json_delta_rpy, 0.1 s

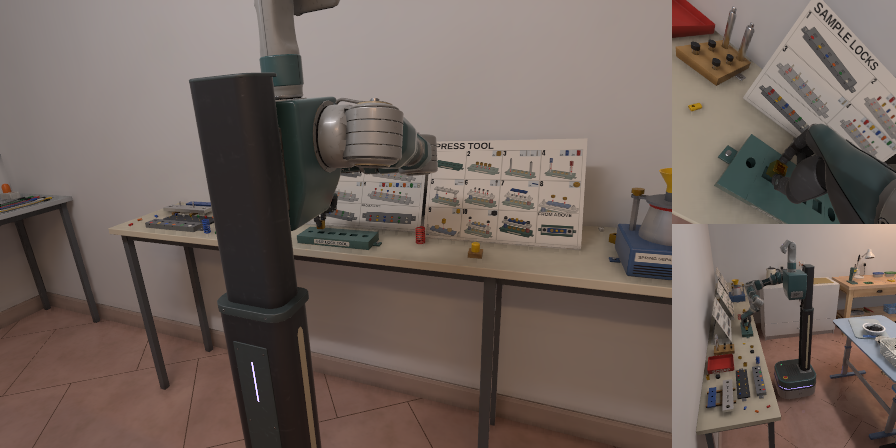R 469 177 63, 0 0 -100, 100 0 0, 5, tips 15 33 124, 16 60 126, 6 45 63, -10 43 56, -22 42 51. Base. Camera -616 -420 457, 85 43 -31, 42 -90 -8

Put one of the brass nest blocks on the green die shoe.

{"arm": {"position": {"x": -0.5, "y": -0.1, "z": -0.3}, "rotation": {"roll": -0.3, "pitch": -0.2, "yaw": 0.0}, "grip": 0.00}}
